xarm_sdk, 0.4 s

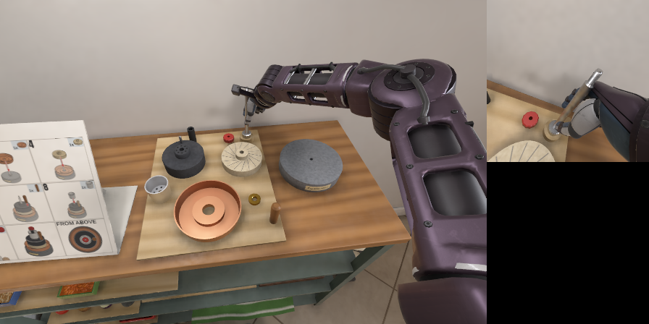R 684 -93 102, 5 29 -96, 98 -18 0, 26, tips 13 20 104, 20 58 105, 5 59 105, -8 34 55, -18 33 50. Base. Camera 130 -12 528, 66 -8 -75, -13 -99 0
arm.set_servo_cartesian([683.9, -93.2, 101.8, -179.8, -17.1, 79.3])
arm.set_gripper_position(269)
arm.move_thumb(12.6, 20.4, 104.5)
arm.move_index(19.6, 58.4, 105.4)
arm.move_middle(5.3, 58.7, 105.2)
arm.move_ring(-8.2, 33.7, 55.4)
arm.move_little(-18.1, 32.9, 50.1)
base.move(0.0, 0.0, 0.0)

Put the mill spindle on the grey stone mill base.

arm.set_servo_cartesian([683.8, -93.5, 102.2, -179.8, -17.1, 79.3])
arm.set_gripper_position(122)
arm.move_thumb(12.6, 27.5, 104.5)
arm.move_index(19.7, 49.1, 105.5)
arm.move_middle(5.3, 50.3, 105.3)
arm.move_ring(-8.3, 34.5, 55.4)
arm.move_little(-17.9, 32.9, 50.7)
base.move(-0.3, -0.1, 0.0)
